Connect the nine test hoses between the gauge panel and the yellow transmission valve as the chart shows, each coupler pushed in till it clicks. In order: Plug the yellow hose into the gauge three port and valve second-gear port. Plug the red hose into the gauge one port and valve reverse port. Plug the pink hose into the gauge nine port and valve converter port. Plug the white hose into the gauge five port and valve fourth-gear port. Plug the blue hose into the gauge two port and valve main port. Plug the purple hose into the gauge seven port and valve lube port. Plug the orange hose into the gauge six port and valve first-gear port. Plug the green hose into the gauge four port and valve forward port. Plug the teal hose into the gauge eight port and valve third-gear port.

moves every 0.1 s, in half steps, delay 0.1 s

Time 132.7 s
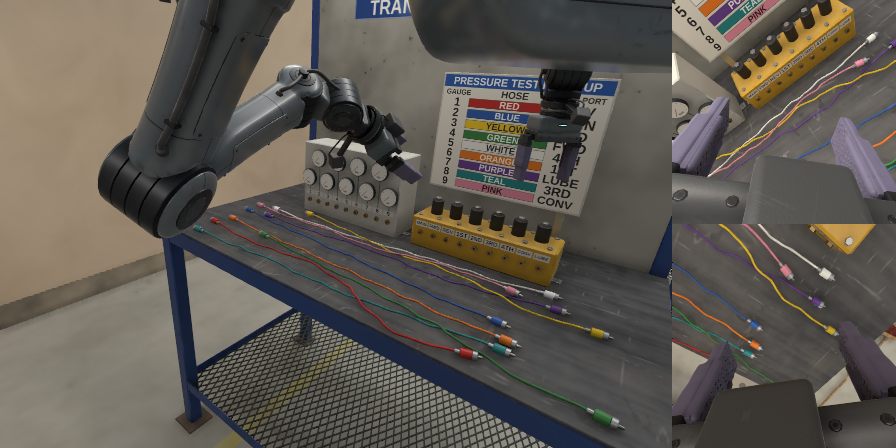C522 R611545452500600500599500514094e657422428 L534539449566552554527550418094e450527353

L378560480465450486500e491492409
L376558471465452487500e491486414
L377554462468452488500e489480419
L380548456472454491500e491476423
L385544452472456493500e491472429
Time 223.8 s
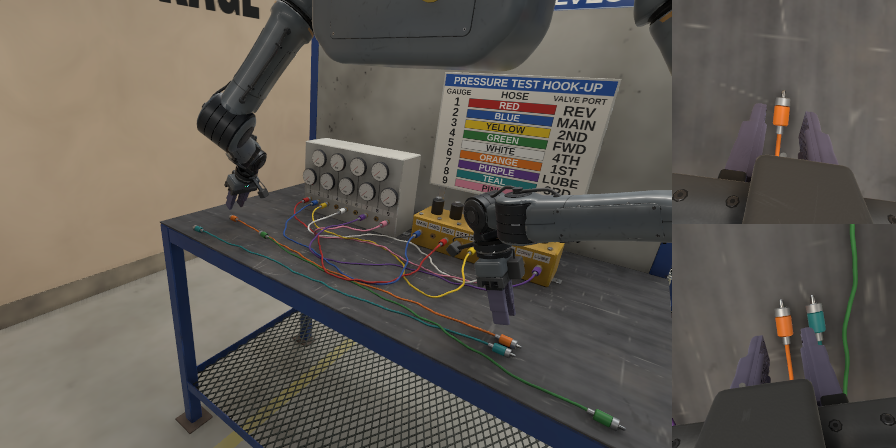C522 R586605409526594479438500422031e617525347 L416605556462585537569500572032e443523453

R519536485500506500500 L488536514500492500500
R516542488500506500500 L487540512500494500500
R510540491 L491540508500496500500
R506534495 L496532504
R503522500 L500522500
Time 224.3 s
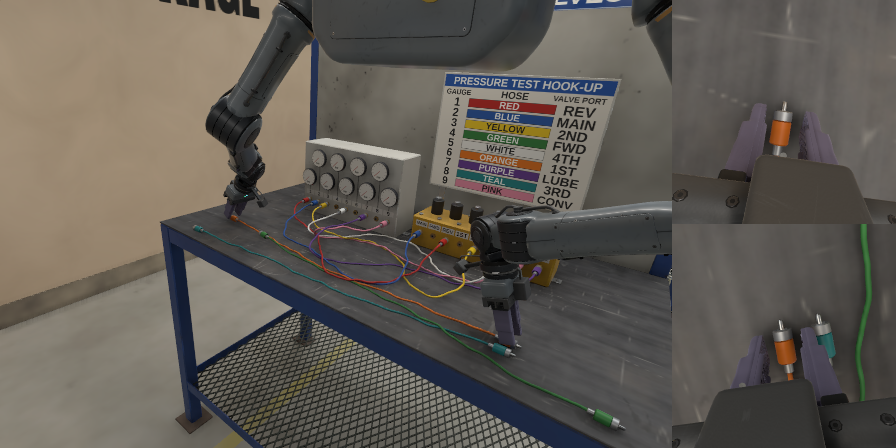C522 R590615405526594477434500425031e612526344 L413615559460585534565500576032e444524461

R500512500 L501512499
L501506501
L500502500
hold
R500500500500500500469 L499500499500500500468
L500500500
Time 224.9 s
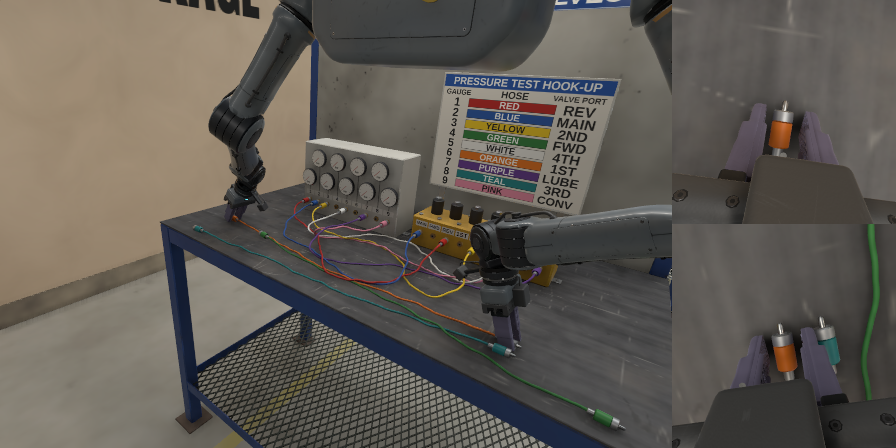C522 R590618405526594478434500425031e611526345 L413617559460585535565500576032e445525463

hold
hold
hold
hold
hold
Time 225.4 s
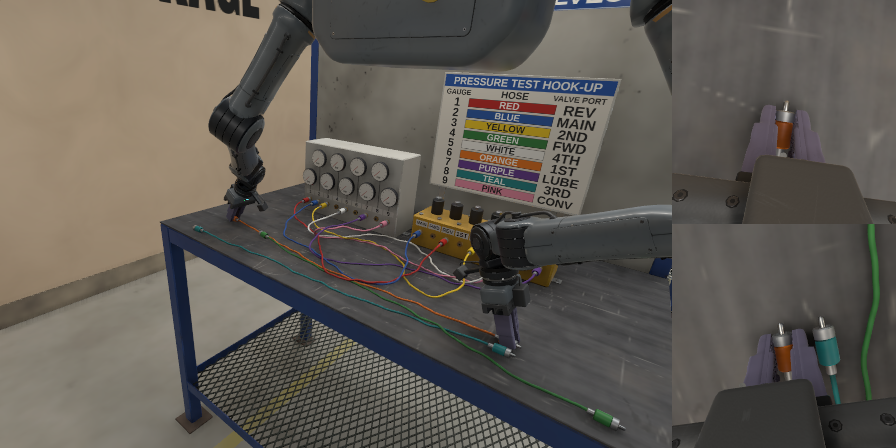C522 R590618405526594478434500425016e611526345 L414617559460585535566500576016e445525463

hold
R501486504 L503486500
R499460511 L509462498
R501442526500496500500 L525444501500504500500
R509436543500486500500 L545432508500510500500
R514444555500474500500 L559436514500518500500e487490477
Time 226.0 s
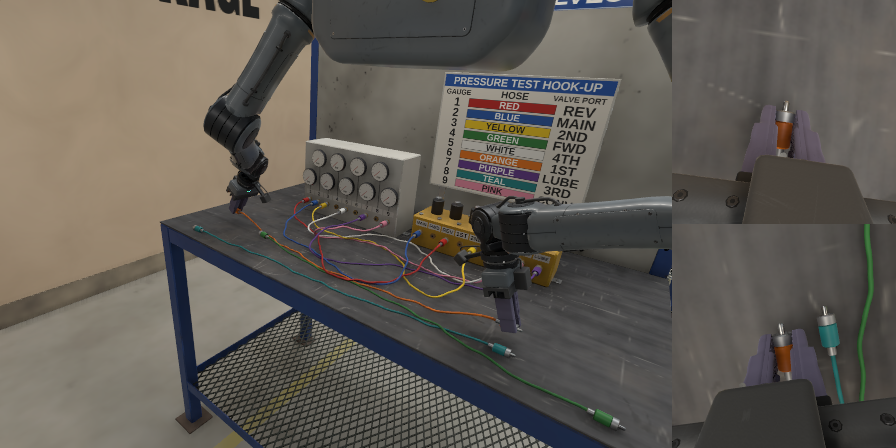C522 R591608409526594479437500423016e614526345 L418608559461585536567500574016e444524458

R514458555500468500500 L563454516500528500500
R513470553501466499500 L561468517500534500500
R514476555503464500500 L564476518500536500500
R515480556501464501500 L567478518500536500500
R515484556500464500500 L567482515500536500500
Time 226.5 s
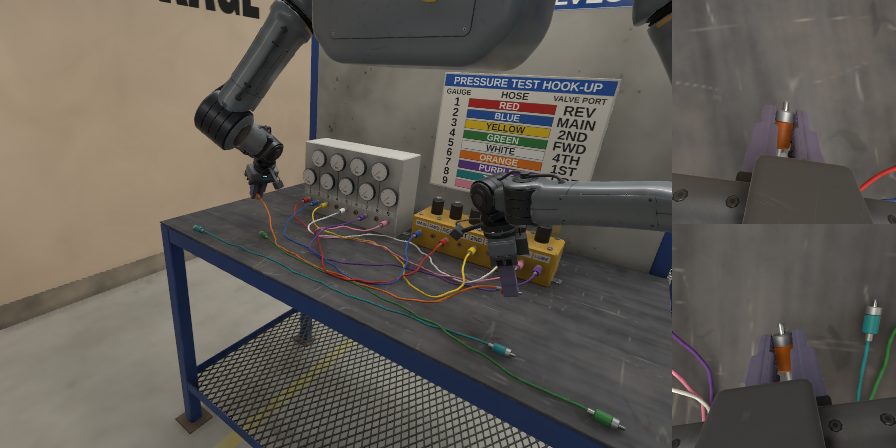C522 R595598425532594489464501407016e620526353 L435596564472585545586500552016e441522454

R514486557501464499500 L569484511500536500500
R512486559503464500500 L570484507499536499500
R507486558501464501500 L571486501499536499500e487490504
R502486560501464501500 L570488497500536500500
R501486561503464500500 L570490494501536499500
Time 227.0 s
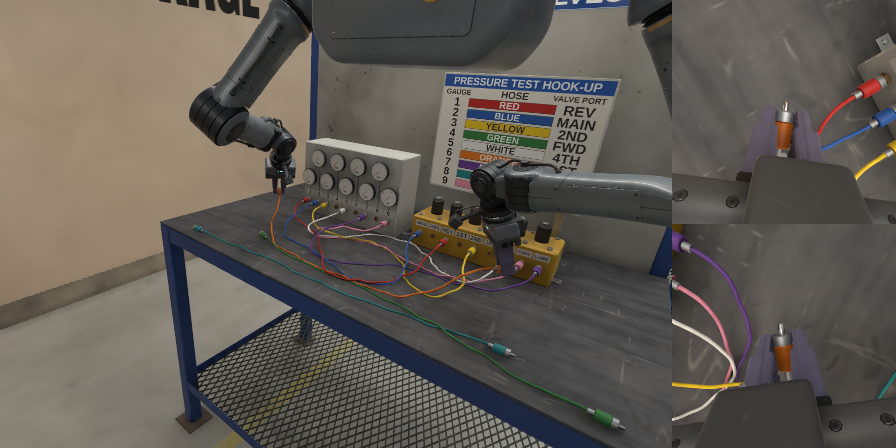C522 R598594441533594501499502400016e620528360 L455592566489585552598501520016e438520455

R500488559503464500500 L571490490500536500500
R495490558500464500500 L570492485500536500500
R490490560500464500500 L569494481499534499500
R487492560503466500500 L568494477499534499500
R484494557503464500500 L566496475500536500500
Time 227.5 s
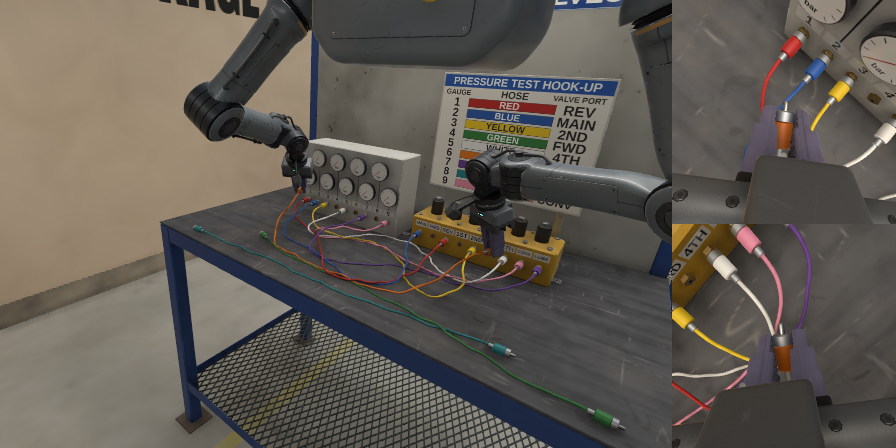C522 R596591458531594513533503406016e618530368 L474590562507585552599500486016e436518455

R481492557501464501500 L566498475500536500500
R479494557501464501500 L568496474500536500500
R476498557501464501500 L568496474500536500500e489492518
R477500555501464499500 L567502472499536499500e490492522
R476508560503464500500 L571510474499532499500
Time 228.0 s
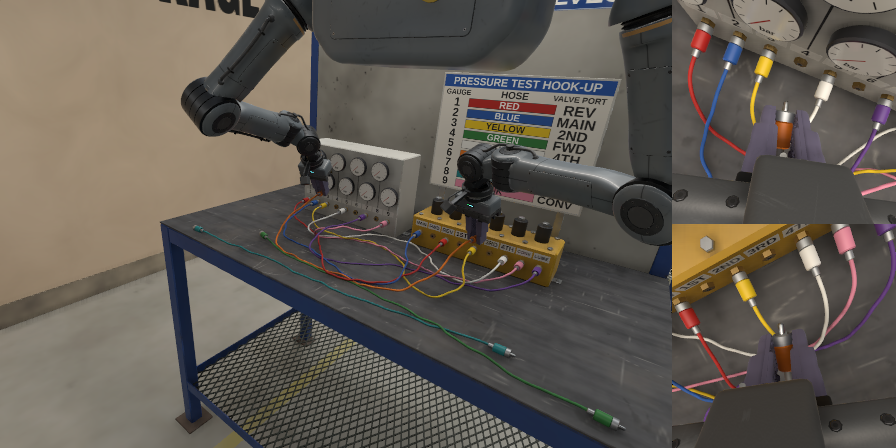C522 R591590474523594524563504423016e614533376 L493589554525585547588501453016e433516458

R478518565501466501500e491500556 L581524476500526500500
R482538564500476500500e495496563 L577542482500518500500
R490558560500490500500e497492565 L563560492
R495566545 L543564499
R503556527501500501500 L524554506
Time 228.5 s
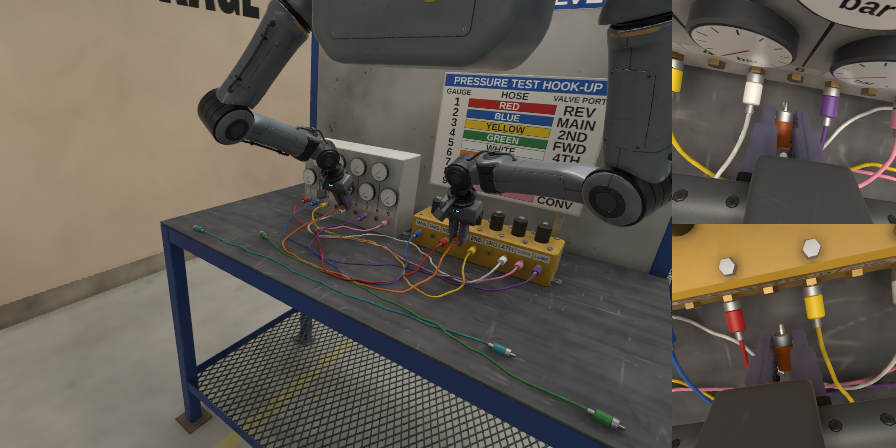C522 R586601491518594529578504438016e612532392 L512600550533585541579500438016e439521463

R504536513 L510536505
R501516504 L503516500
R500504500
hold
hold
R505500506 L505500509
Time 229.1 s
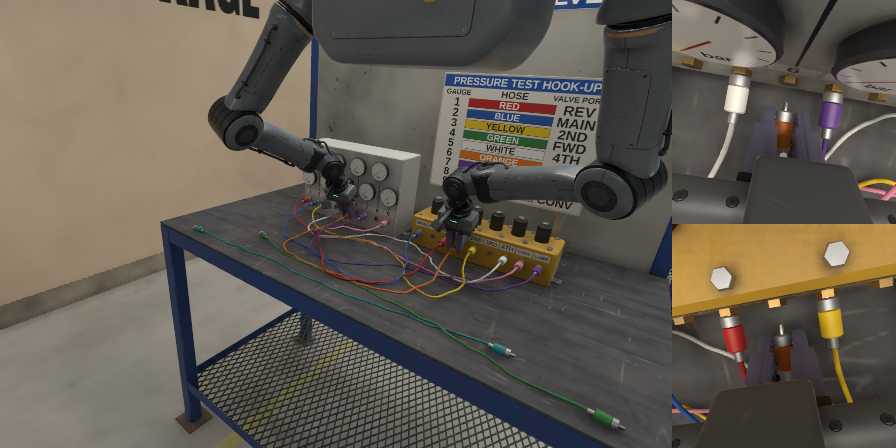C522 R587607493518594530578505438016e611531398 L514607551533585542579500438016e444524465

R509502513 L511500515
R513500518 L512498516
R513500515 L511498515
R511500515 L511498515
R513500515 L513498518
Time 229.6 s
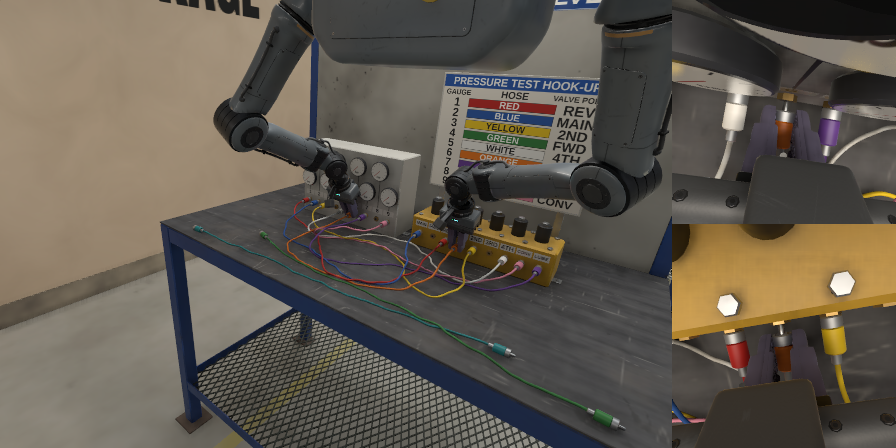C522 R589607496517594529578505438016e611531400 L517607554532585541579500438016e446525467

R519500521 L517498522
R523500525 L521496527
R524500530 L523498528
R523500528 L524496530
R520498522 L519496524
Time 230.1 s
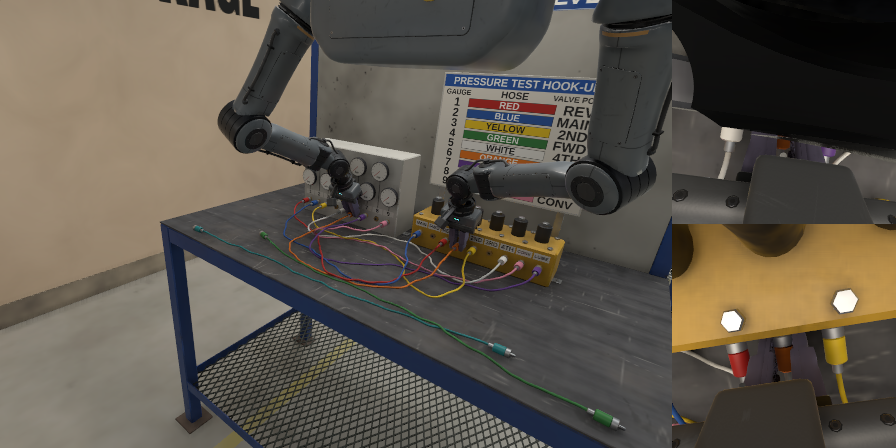C522 R590607498517594528579504438016e610530402 L518607556531586540579500438017e449526470

R517498519 L517496522
R511498512 L511496515
R504498504503500497500 L504496504
R501498499 L499496499
R497498494 L496496496
